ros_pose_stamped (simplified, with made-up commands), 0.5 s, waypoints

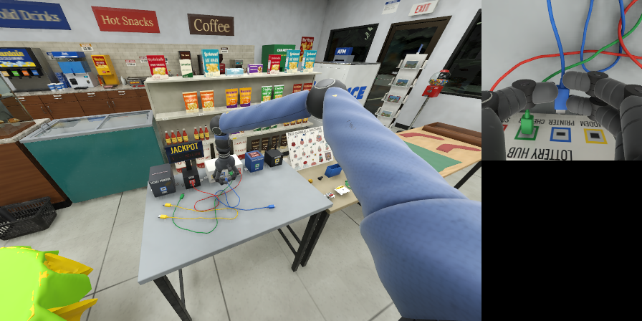R 862 -120 62, 2 -3 -100, -11 99 -3, 6, tips 0 -16 159, 15 10 161, -15 16 160. Base. Head -14 33. Camera 145 -25 685, 81 -20 -55, -24 -97 0
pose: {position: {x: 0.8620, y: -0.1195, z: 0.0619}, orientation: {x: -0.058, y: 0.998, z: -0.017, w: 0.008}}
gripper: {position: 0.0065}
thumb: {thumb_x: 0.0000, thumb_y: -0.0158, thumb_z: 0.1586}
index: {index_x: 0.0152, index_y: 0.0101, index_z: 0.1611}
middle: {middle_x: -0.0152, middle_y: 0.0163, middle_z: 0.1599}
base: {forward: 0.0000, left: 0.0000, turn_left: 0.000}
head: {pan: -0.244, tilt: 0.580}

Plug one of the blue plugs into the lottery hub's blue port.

pose: {position: {x: 0.9007, y: -0.1144, z: 0.0486}, orientation: {x: -0.073, y: 0.997, z: -0.020, w: -0.002}}
gripper: {position: 0.0000}
thumb: {thumb_x: 0.0000, thumb_y: 0.0088, thumb_z: 0.1411}
index: {index_x: 0.0152, index_y: -0.0119, index_z: 0.1465}
middle: {middle_x: -0.0152, middle_y: -0.0056, middle_z: 0.1468}
base: {forward: -0.0001, left: 0.0000, turn_left: 0.000}
